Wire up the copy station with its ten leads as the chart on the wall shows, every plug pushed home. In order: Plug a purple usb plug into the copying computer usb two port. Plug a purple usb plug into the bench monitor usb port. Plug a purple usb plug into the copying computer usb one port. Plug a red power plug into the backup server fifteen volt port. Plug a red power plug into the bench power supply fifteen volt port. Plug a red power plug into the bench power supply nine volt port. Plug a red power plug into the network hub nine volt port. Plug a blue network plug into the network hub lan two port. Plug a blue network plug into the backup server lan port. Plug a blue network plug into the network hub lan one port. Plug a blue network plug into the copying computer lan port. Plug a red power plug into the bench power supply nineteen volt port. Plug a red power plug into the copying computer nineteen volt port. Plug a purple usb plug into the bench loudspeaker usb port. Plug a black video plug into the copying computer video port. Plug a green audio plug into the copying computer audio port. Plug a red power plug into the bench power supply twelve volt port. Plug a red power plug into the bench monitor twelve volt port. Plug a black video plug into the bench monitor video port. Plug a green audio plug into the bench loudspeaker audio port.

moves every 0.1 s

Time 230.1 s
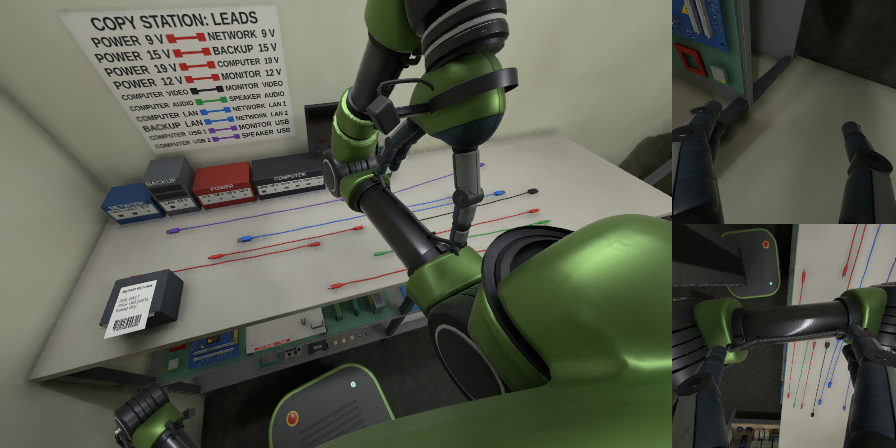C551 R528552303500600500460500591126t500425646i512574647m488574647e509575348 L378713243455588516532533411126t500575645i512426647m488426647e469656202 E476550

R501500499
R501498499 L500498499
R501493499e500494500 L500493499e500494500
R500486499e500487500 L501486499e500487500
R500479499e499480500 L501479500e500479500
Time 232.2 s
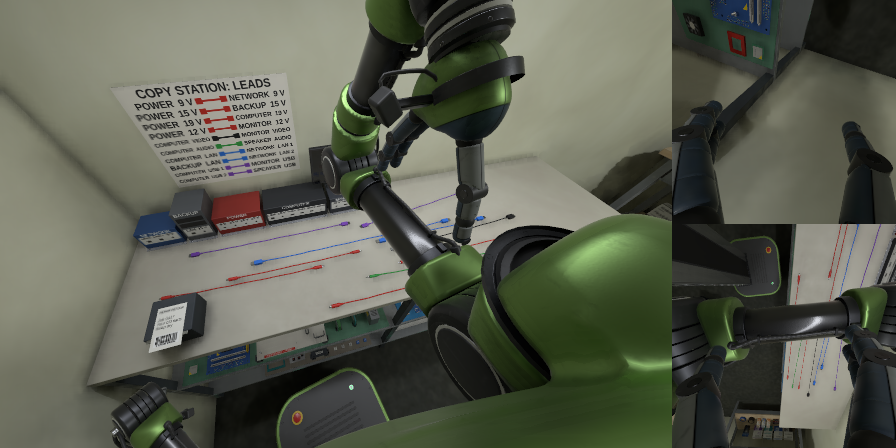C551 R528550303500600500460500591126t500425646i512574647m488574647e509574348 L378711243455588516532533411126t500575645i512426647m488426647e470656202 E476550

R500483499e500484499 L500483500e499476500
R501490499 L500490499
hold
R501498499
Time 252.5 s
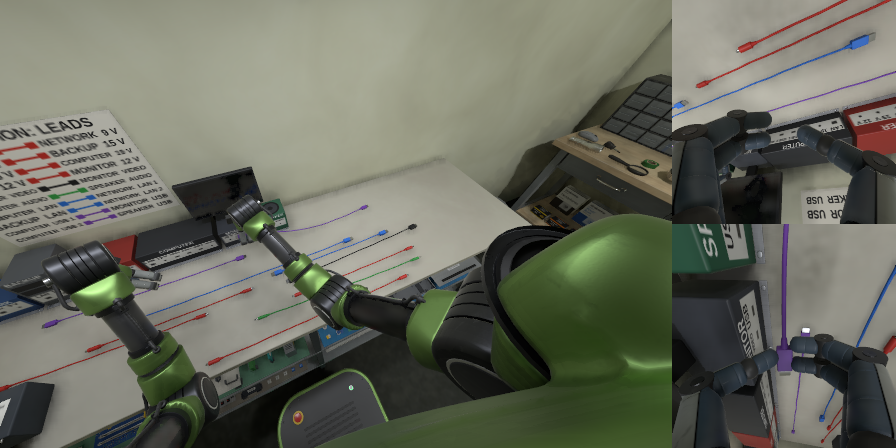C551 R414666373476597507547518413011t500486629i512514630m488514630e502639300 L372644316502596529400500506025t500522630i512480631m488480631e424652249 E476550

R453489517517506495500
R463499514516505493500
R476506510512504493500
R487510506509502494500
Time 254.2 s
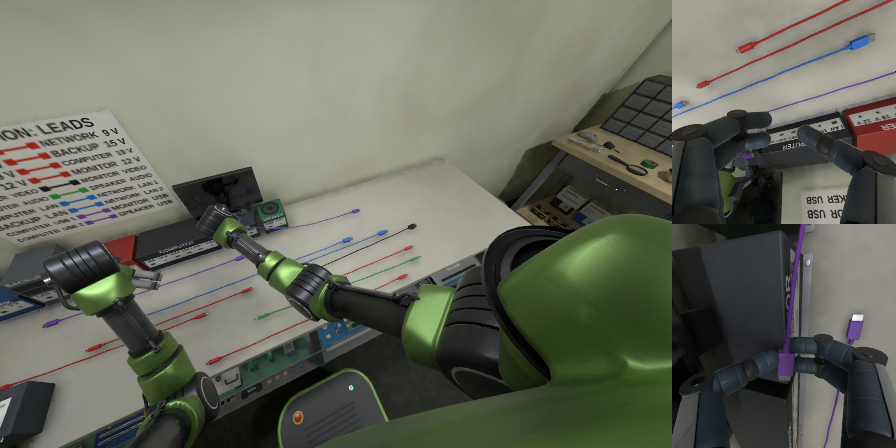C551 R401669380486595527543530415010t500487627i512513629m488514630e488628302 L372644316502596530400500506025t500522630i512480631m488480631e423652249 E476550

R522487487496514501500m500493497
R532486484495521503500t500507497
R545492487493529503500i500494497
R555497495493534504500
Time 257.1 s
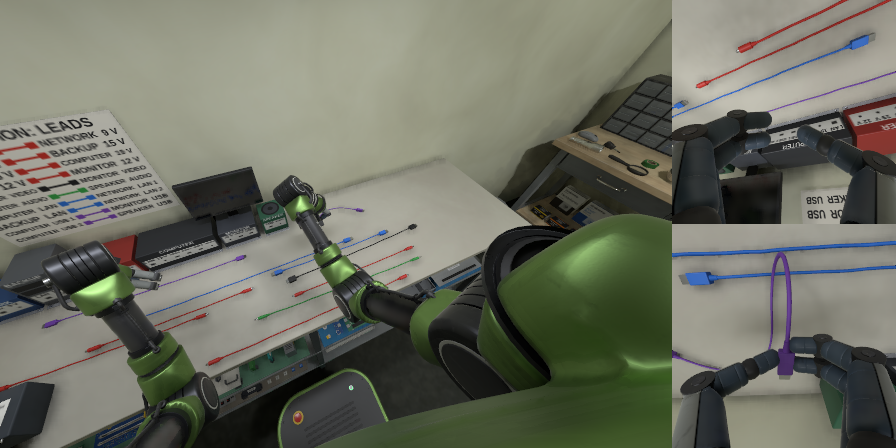C551 R480667386494599513411501455009t500488628i512513630m488514630e515643305 L372644316502596529400500506025t500522630i512480631m488480631e423652249 E476550

R500499499 B500518500
B500527500
B500536500
B500544500
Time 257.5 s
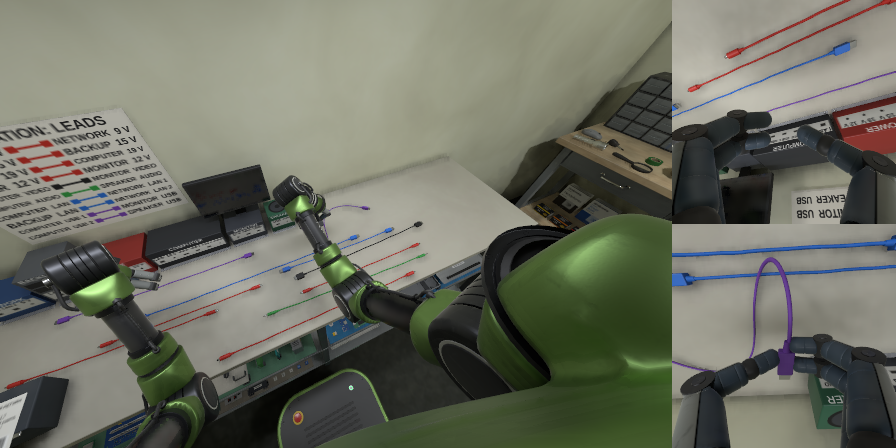C551 R480667385494599512411500455009t500488628i512513630m488514630e514643305 L371644316502596529400500506025t500522630i512480631m488480631e422652248 E476550

B500551500
B500557500
B500562501
B500566501
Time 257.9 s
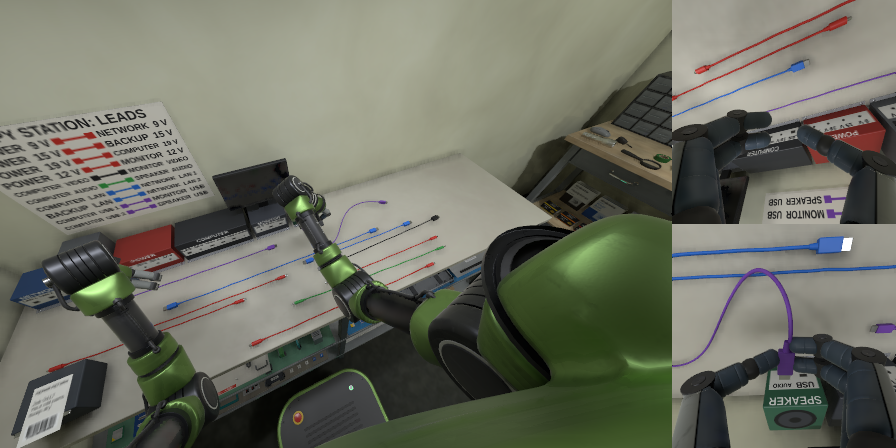C551 R480667385494599512411500455009t500488628i512513630m488514630e514643305 L372644316502596529400500506025t500522630i512480631m488480631e423652248 E476550

B499568500
B499569500
B500569500
B500567500
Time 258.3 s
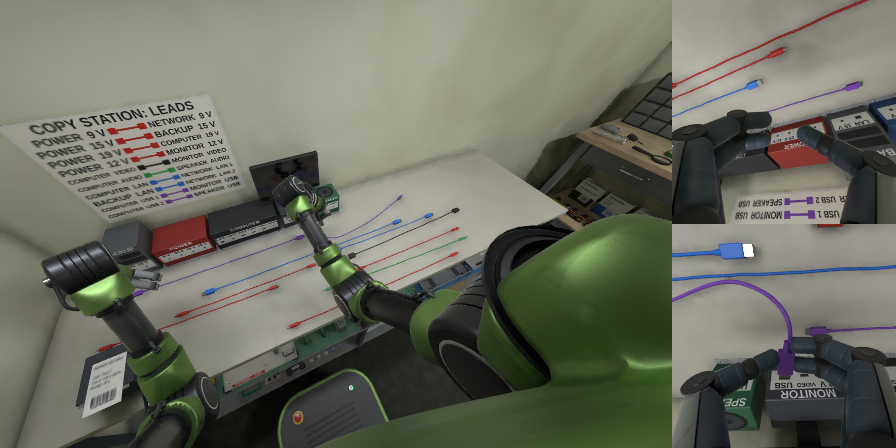C551 R480666386494599513411501455009t500488628i512513630m488514630e515643306 L372644316502595530400500506025t500522630i512480631m488480631e424652249 E476550

B500564500
B500560501
B500555500
B500549500
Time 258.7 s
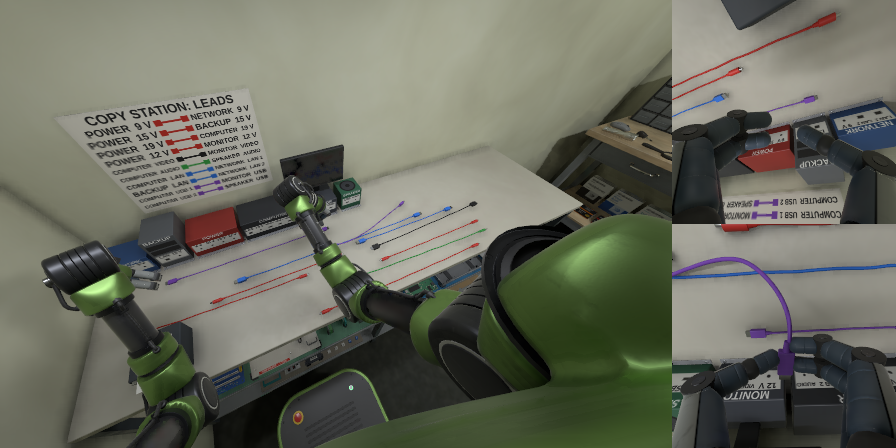C551 R481667386495599513411501455009t500488628i512513630m488514630e516643306 L372644316502595530400501506025t500522630i512480631m488480631e424652249 E476550

B500541500
B500533501
B500524500
B500515500
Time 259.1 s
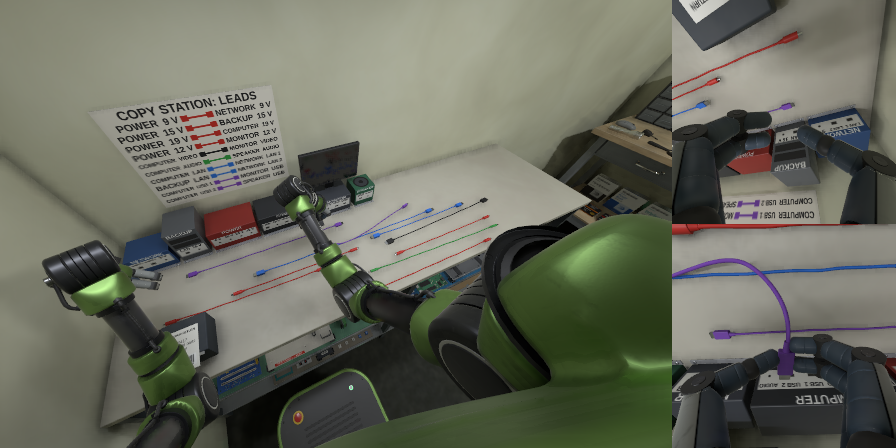C551 R481666386495599513411501455009t500488628i512513630m488514630e516643306 L373644316502595530400501506025t500522630i512480631m488480631e425652249 E476550

hold
hold
R502500501 B500500500
R498505505499500499500
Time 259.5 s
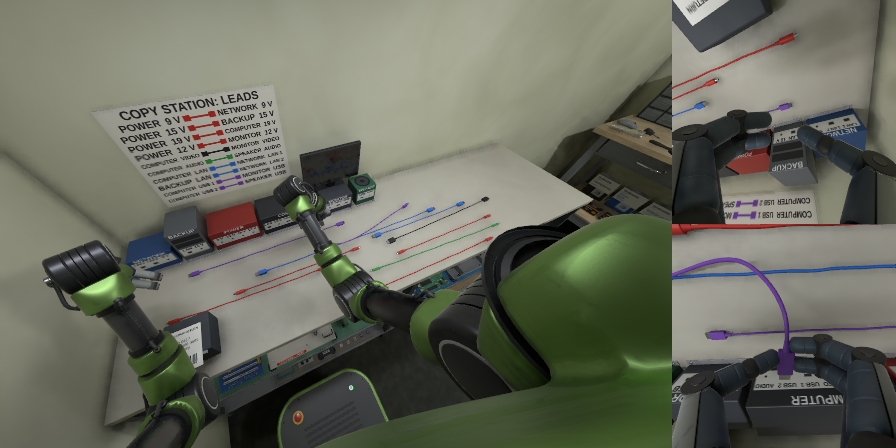C551 R480667386494599512411500455009t500488628i512513630m488514630e515643305 L372644316502596530400500506025t500522630i512480631m488480631e423652249 E476550

R493511511497500498500
R490520519495500497500
R489526525494500497500
R490529527494500497500
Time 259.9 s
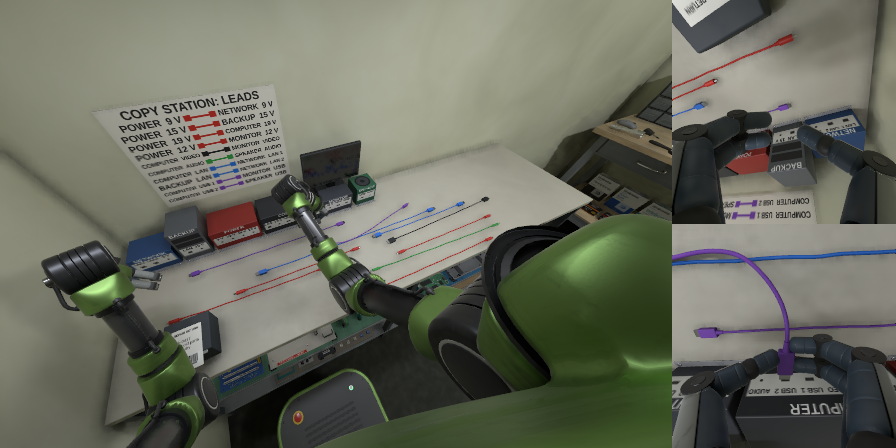C551 R478672391497600508411501455009t500488628i512513630m488514630e513639311 L372644316502596530400500506025t500522630i512480631m488480631e424652249 E476550

R491528526495500497500
R493521519496500498500
R495513512
R497507506
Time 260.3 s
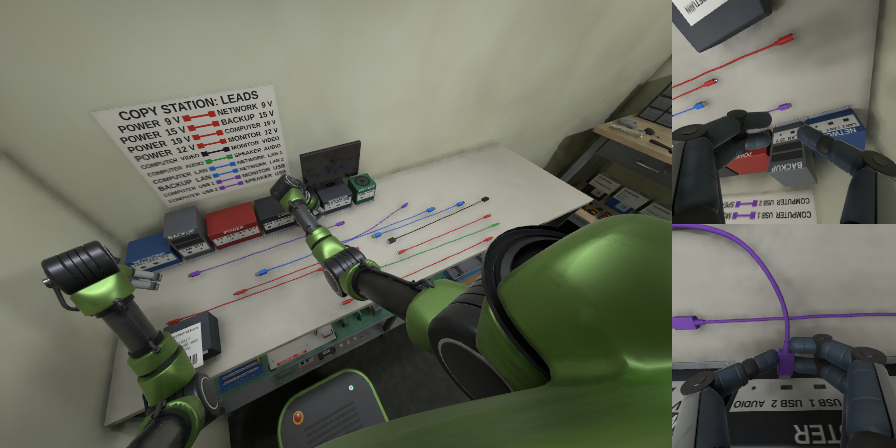C551 R475680398500600502411501455009t500488628i512513630m488514630e508632317 L372644316502596529400500506025t500522630i512480631m488480631e424652248 E476550

R499504504
hold
hold
hold
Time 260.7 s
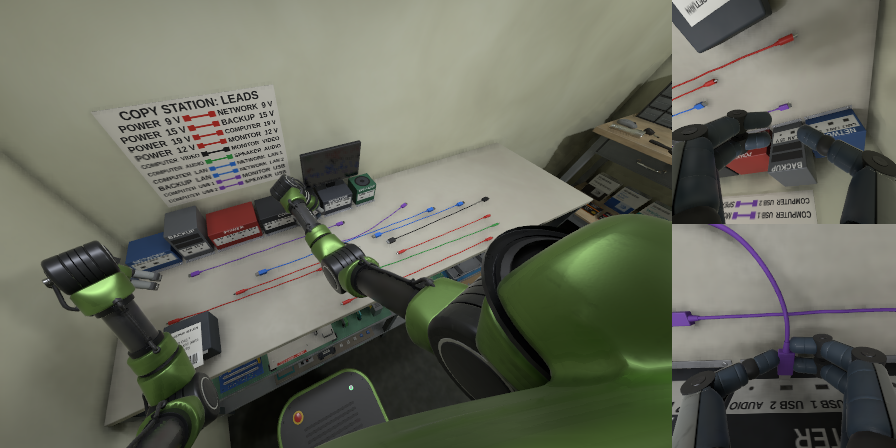C551 R475681399500600502411501455009t500488628i512513630m488514630e508630318 L372644316502596530400500506025t500522630i512480631m488480631e424652249 E476550

hold
R500499500501497502500
R500498502501494504500
R499498504502492505500
R499498506502493505500
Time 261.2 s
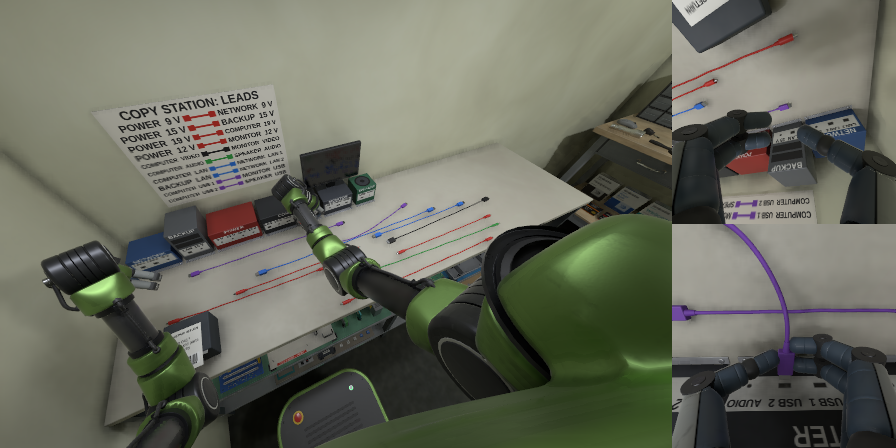C551 R474681400497600503413499451009t500488628i512513630m488514630e509632318 L372644316502596530400500506025t500522630i512480631m488480631e424652249 E476550

R499499506
R499500505
R499500505
R499499504
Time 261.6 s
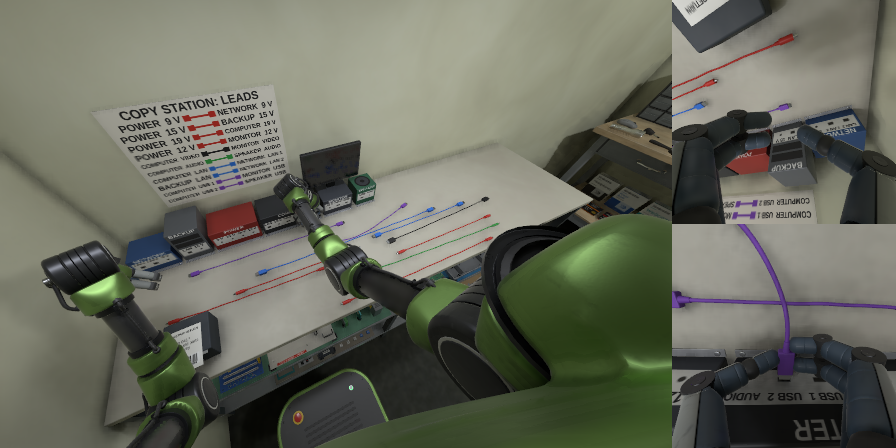C551 R474681402494600504415497447009t500488628i512513630m488514630e510632318 L372644316502596530400500506025t500522630i512480631m488480631e424652249 E476550

R499499504
R499498504
R499498504
hold
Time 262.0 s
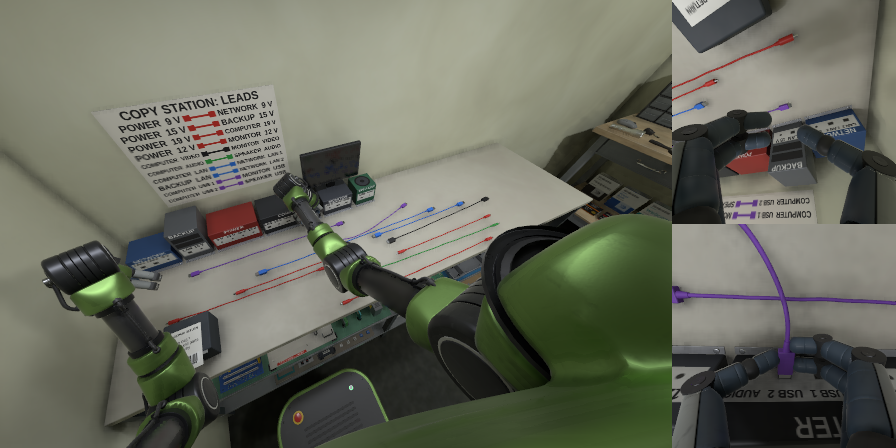C551 R473681403494600504415497447009t500488628i512513630m488514630e509630319 L372644316502595530400500506025t500522630i512480631m488480631e423652249 E476550

hold
hold
R499499504503499502500t500509495i500492497m500491496
R498500505505499502500t500511493i500490495m500489494
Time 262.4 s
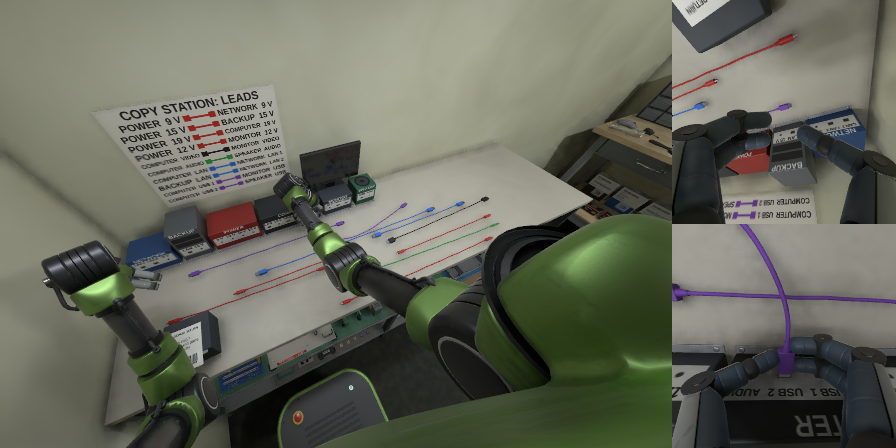C551 R473681404493600505415497447009t500488627i512513630m488514630e509630320 L372644316502596530400500506025t500522630i512480631m488480631e423652249 E476550

R498500507505499502500t500512493m500488494
R497498508i500489495
R496498509t500511493
R496498510
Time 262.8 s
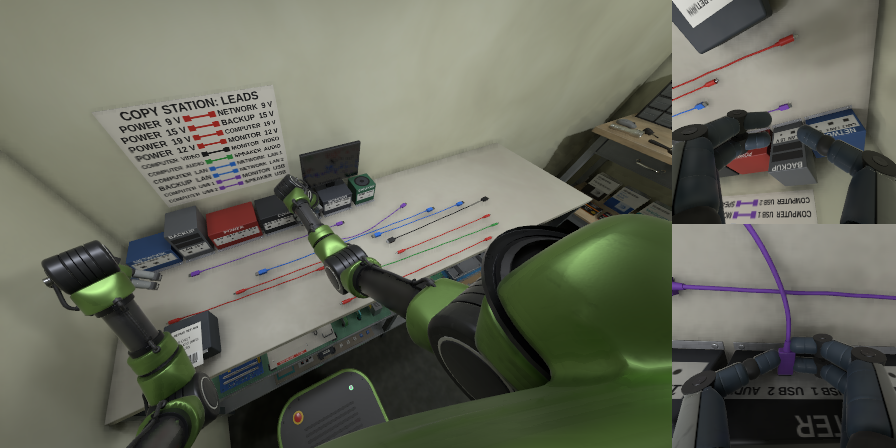C551 R472682405492599508416498446008t500489627i512513630m488514630e509631319 L372644316502595530400500506025t500522630i512480631m488480631e423652250 E476550

R496498509
hold
R499497503
R500498500
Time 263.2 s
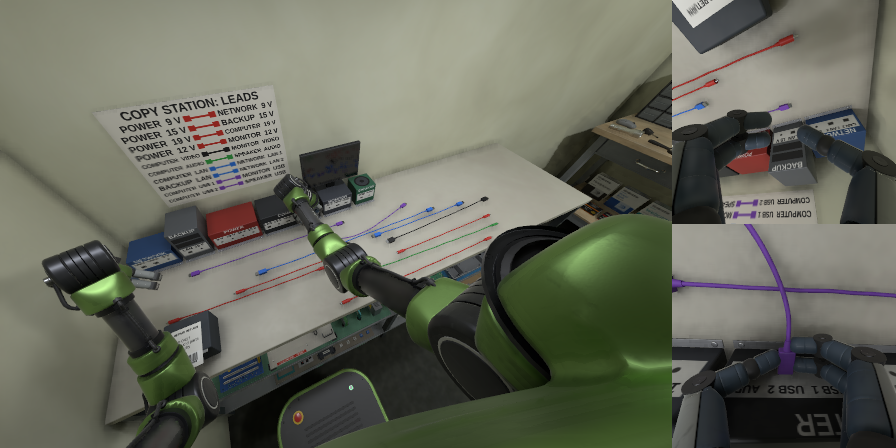C551 R472682406492599508416498446008t500489627i512513630m488514630e509631320 L372644316502595530400500506025t500522630i512480631m488480631e423652250 E476550

R501498499
hold
hold
hold
